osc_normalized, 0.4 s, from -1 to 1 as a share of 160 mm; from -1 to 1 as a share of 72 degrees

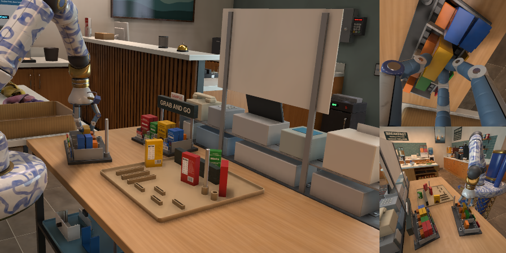R 434 274 108, 4 -1 -100, -96 26 -4, 15, tips 0 -26 148, 8 6 147, -9 6 146. Base. Camera -60 -1055 491, 57 78 -25, 81 -58 5

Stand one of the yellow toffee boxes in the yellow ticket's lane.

[0.000, 0.000, 0.000, 0.000, 0.000, 0.000, 0.51, 0.000, -0.174, 0.025, 0.072, 0.078, 0.020, -0.075, 0.078, 0.020, 0.000, 0.000, 0.000]
